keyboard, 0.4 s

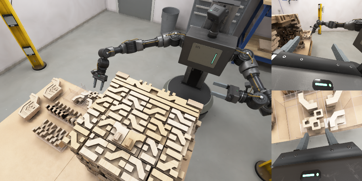R -297 955 846, -27 82 -51, -89 0 46, 55. L 457 649 580, -87 7 48, 48 25 84, 110. Camera 1047, 1 76 65, 100 -2 0

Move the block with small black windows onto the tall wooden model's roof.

R> a7 f26 s15
